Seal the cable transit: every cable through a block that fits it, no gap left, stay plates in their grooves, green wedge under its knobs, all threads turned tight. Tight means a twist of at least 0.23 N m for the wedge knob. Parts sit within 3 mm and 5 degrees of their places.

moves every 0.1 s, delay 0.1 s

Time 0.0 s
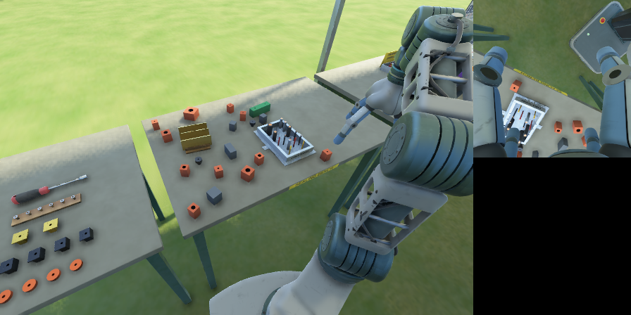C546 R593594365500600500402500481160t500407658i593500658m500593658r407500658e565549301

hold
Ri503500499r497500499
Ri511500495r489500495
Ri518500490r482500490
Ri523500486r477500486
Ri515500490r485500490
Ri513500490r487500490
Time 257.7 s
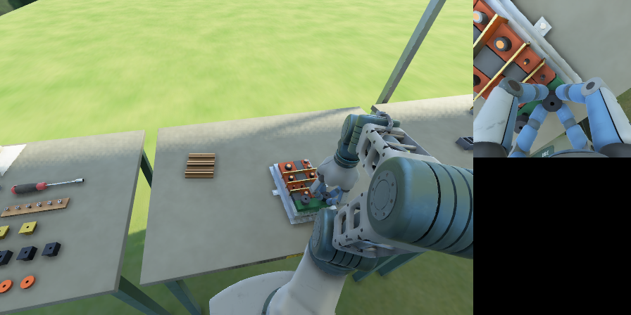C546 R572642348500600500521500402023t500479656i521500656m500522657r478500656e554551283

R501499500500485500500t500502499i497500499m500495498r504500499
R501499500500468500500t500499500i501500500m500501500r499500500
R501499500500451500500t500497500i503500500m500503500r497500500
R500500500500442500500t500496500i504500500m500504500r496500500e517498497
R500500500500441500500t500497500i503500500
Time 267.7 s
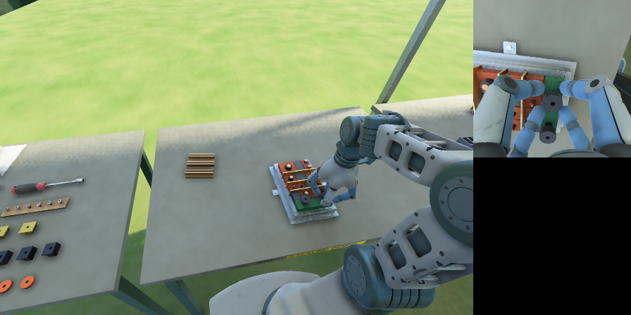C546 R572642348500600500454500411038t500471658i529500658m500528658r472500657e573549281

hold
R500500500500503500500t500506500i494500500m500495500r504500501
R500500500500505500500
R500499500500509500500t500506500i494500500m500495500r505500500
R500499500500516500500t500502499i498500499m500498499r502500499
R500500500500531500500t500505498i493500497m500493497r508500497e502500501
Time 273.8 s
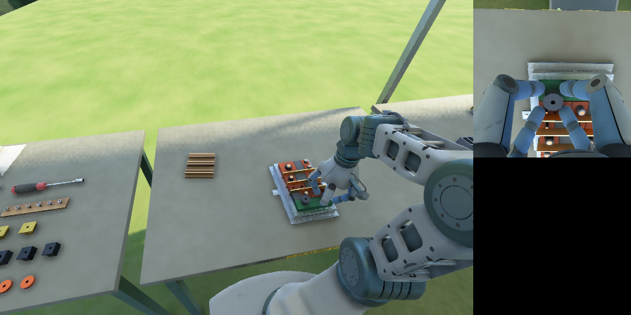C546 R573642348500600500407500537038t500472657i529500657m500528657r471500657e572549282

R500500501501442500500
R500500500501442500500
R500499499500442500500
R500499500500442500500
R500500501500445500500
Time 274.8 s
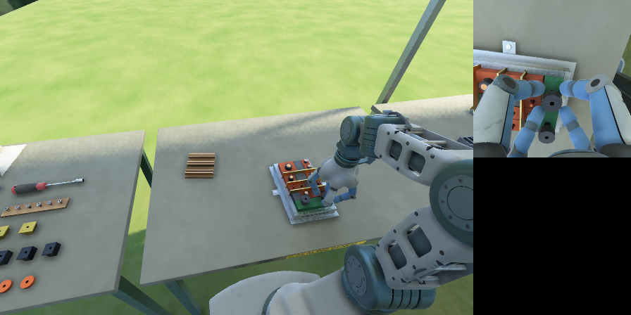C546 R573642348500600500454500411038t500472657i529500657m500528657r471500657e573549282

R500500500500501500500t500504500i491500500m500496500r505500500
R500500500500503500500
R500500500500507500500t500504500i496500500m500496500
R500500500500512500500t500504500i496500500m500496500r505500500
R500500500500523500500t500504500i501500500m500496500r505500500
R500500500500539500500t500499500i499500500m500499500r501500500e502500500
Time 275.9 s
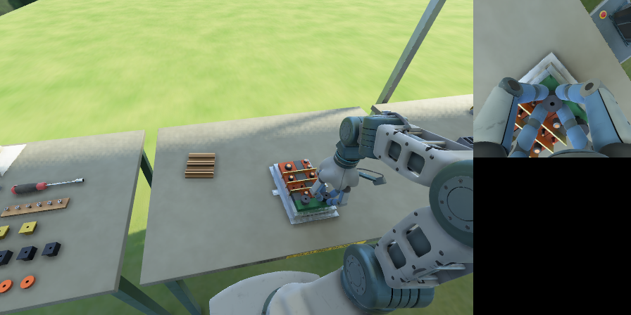C546 R573642348500600500400500494023t500480655i520500657m500522657r478500657e572549282

R500499501500553500500t500515492
R500499501500553500500r527500484
R500499502500554500500
R500499502500554500500e500500500
R501499502501554500500
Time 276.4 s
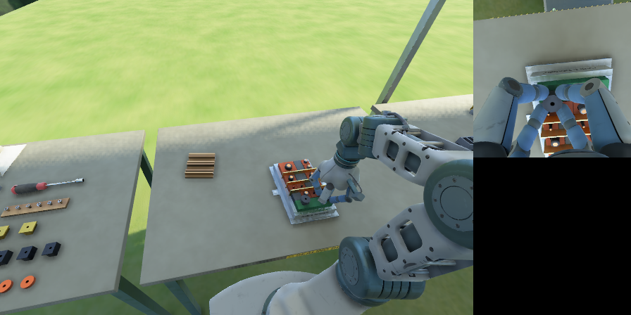C546 R572642348500600499431500572023t500480655i520500657m500522656r479500657e571549282

R501499502501553500500
R501499502500553500500
R501499502500553500500
R501499502500554500500
R501499502500554500500
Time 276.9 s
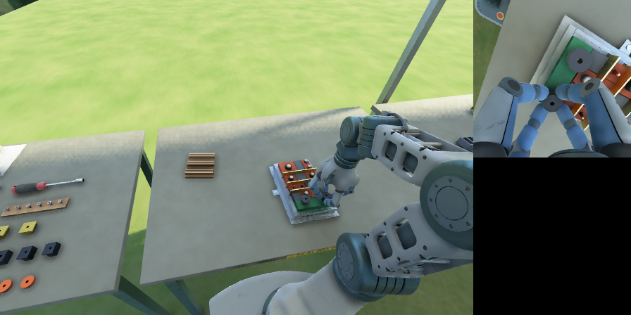C546 R572642348500600500529500596023t500480655i520500657m500522656r479500657e569549281

R502499501500554500500
R502499501500554499500
R502499501500554499500e495500501
R502499501500553500500
R502499501500553500500
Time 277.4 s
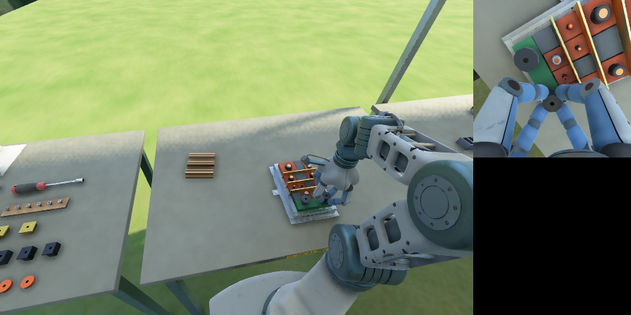C546 R572642348500600500595500530023t500480655i520500657m500521656r478500657e566550282

R502499501500549500500
R501499500500541500500
R501499500500534500500
R501499500500531500500e496501500
R501499500500531500500
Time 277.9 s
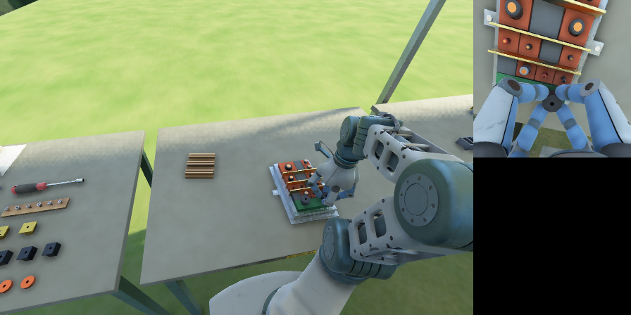C546 R572642348500600500589500455023t500480655i520500657m500521656r478500657e561550282

R501499500500531500500
R501499500500531499500
R501499500500531500500
R501499500500531500500
R501499500500531500500e494501501
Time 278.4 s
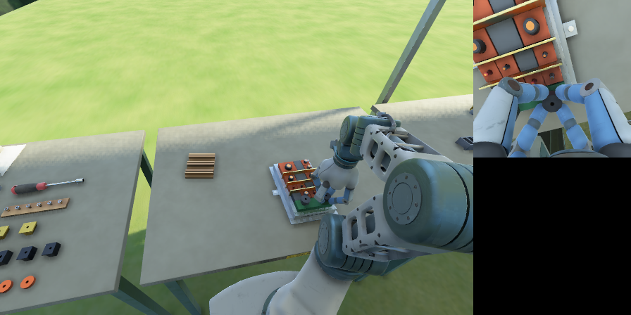C546 R572642348500600500552500415023t500480655i520500657m500522656r478500657e557551282

R501499500500525500500
R501499500500513500500
hold
hold
R500499500500495500500t500511495i478500488m500480490r522500489
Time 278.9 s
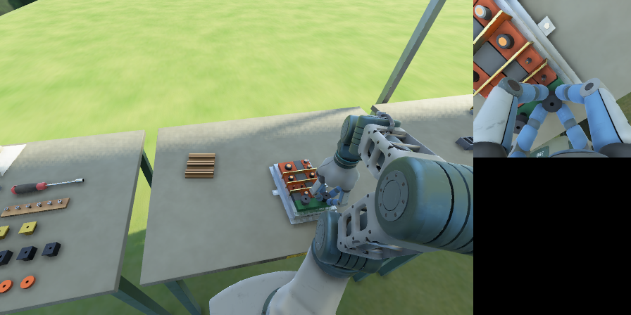C546 R572642348500600500527500404023t500480655i520500657m500522656r478500657e556551283

R500499500500486500500t500504499i492500497m500493497r508500497
R500499500500469500500t500499500i501500500m500501500r499500500
R501500500500452500500t500497500i503500500m500503500r497500500
R500500500500444500500t500496500i504500500m500504500r496500500
R500500499500442500500e515498497
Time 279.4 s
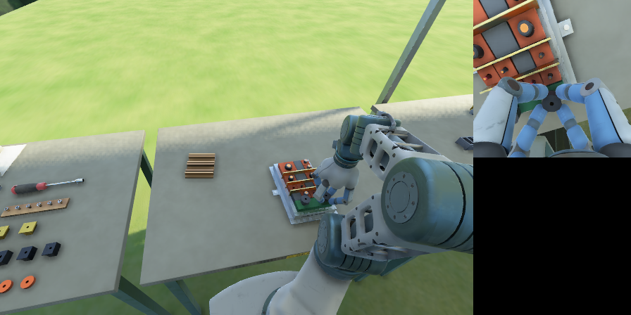C546 R573642348500600500572500431028t500477656i522500657m500524657r475500657e560550282

R500500499500442500500
R500500500500442500500t500499500i503500500r499500500
R500500500500442501500t500498501i504500500m500502500r498500500
R500500500500442501500t500498501
R501500500500442500500t500498501m500502501
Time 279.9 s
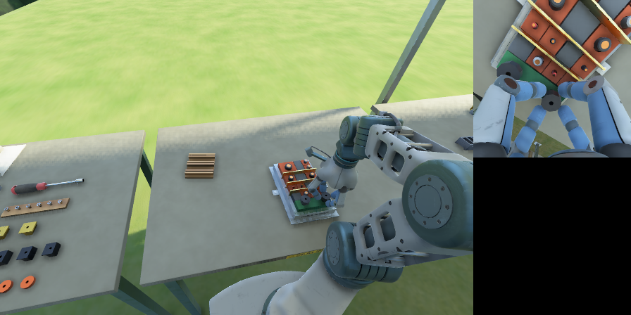C546 R573642348500600500596500528034t500474657i527500657m500527657r472500657e566549281

R500500500500442500500t500498501
R499500500500442500500
R500500500500441500500
R500500500500441500500
R500500500500446500500
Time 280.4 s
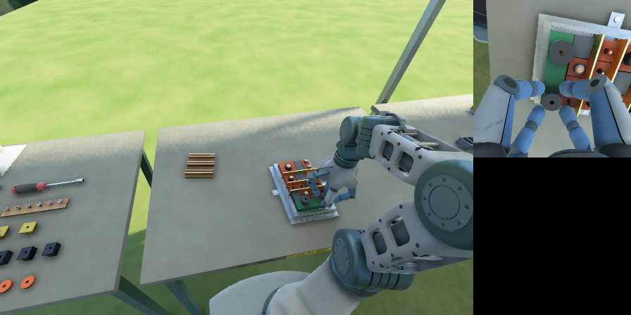C546 R573642348500600500522500598038t500472658i528500657m500528658r472500657e569549282

R500499500500466500500
R500500500500487500500
hold
R500500500
hold
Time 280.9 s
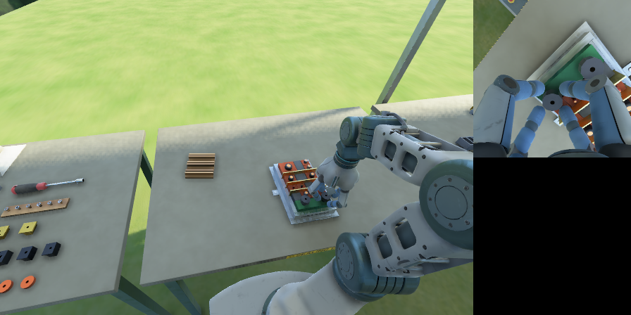C546 R572642348500600500481500598038t500472658i528500657m500529658r472500657e570549282

R500500500500501500500t500506500i496500501m500494500r505500500
R500500500500503500500
R500500500500507500500t500506500i496500500m500494500r505500500
R500500500500512500500t500502500i494500500m500495500r505500500e503500500
R500500501500519500500t500502499i498500499m500498499r501500499
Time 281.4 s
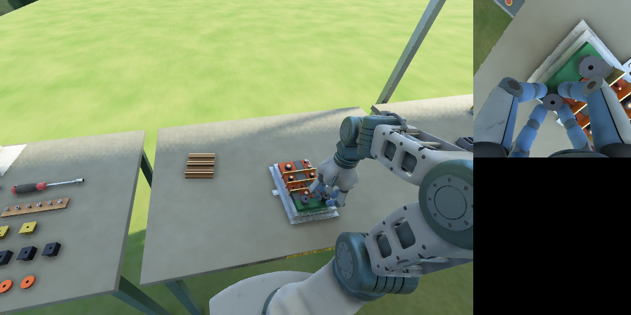C546 R573642348500600500491500600027t500477658i524500658m500523658r477500657e570549281

R500500500500525500500t500509496i488500495m500488494r511500495
R500500501500529500500t500516492i477500488m500478488r521500489
R500500500500531500500t500520490i472500484m500472484r526500485
R500499500500532500500t500517491i476500486m500476486r522500487
R500499501500532500500t500519490i473500484m500474484r524500485
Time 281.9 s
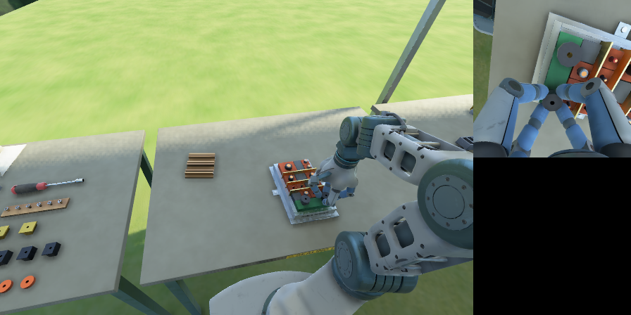C546 R572642348500600500541500591022t500479657i521500657m500520657r480500656e569549282

R500499501500527500500
R500500500500494500500
hold
hold
hold
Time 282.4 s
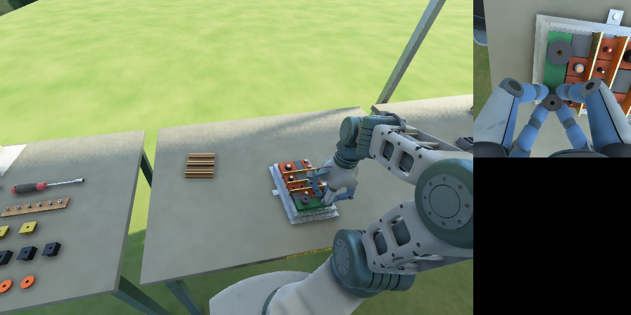C546 R572642348500600500546501589021t500479657i521500657m500520656r481500656e569549282

hold
R500500500500508500500
R500500500500514500500
R500500500500511500500
hold
hold
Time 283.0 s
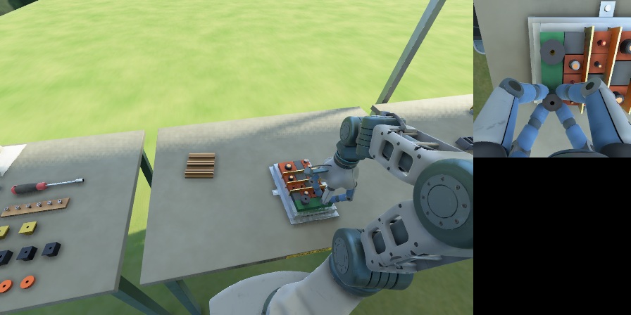C546 R572642348500600500557501582021t500479657i521500657m500520656r481500656e568549282

R500498500t500514493i480499489m500480489r519500490
R500495500t500505498i493500497m500493497r507500497
R500488500t500499500i501500500m500501500r499500500
R500477500t500497500i503500500m500503500r497500500
R501463501500496500500t500495500i504500500m500504500r495500500
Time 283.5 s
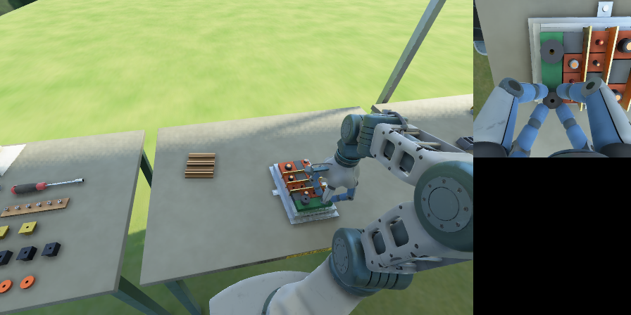C546 R572638348500600500558500582024t500478657i522500657m500521657r479500656e568549280

R503455501500490500500t500483500i517500500m500517500r482500501
R510450504500485500500t500474500i527500500m500528500r471500501
R519451508500481500500t500469500i532500500m500533500r467500501
R533463514499479500500t500478500
R544478519499480500500m500514500
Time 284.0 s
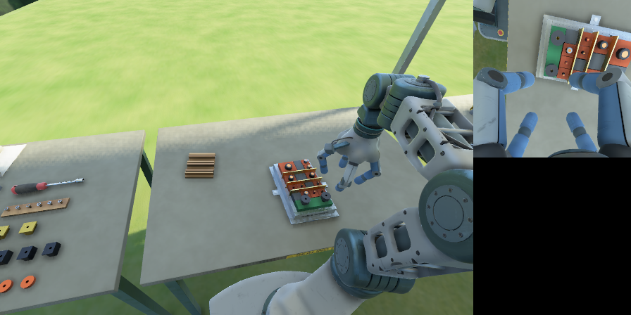C546 R578616350500600501537500593083t500448657i551500657m500550657r450500658e568550278

R547491519500482500500
R543498518500484499500
R532500513500487499500
R521500509500492499500r499500500
R510501504501496499500
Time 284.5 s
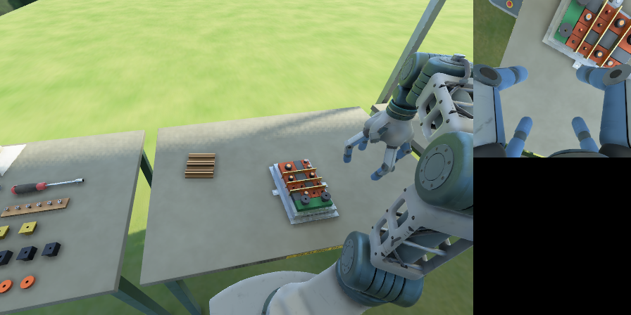C546 R599612359500600500509500600099t500441657i559500657m500559657r441500657e573549292

hold
R500500500
hold
hold
hold
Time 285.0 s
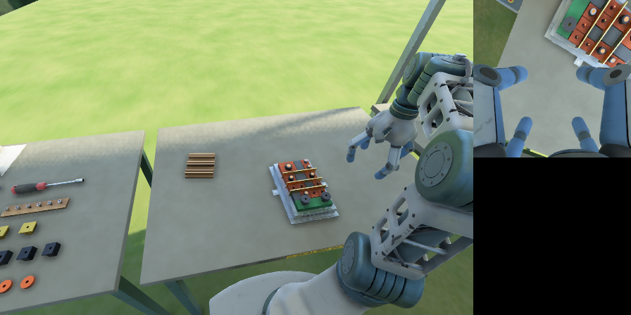C546 R600612359500600500508500600099t500441657i559500657m500559657r441500657e574549292

hold
hold
hold
hold
hold
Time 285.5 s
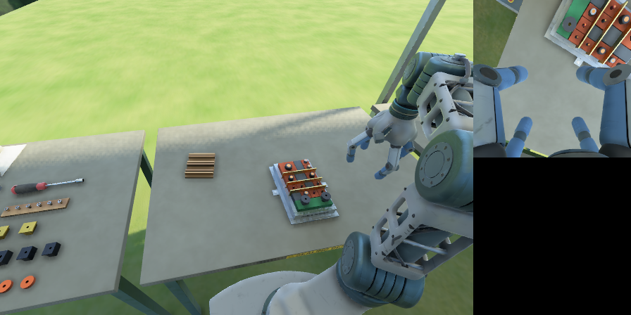C546 R600612359500600500508500600099t500441657i559500657m500559657r441500657e574549292

hold
hold
hold
hold
hold
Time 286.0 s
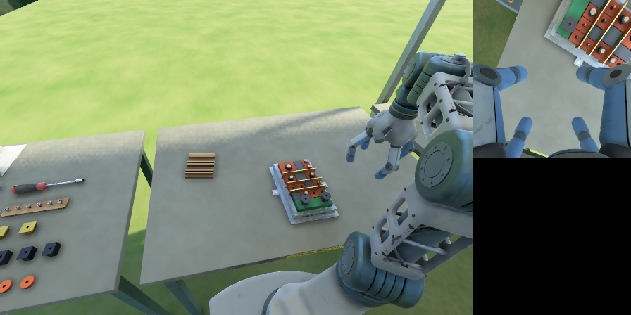C546 R600612359500600500508500600099t500441657i559500657m500559657r441500657e574549292

done
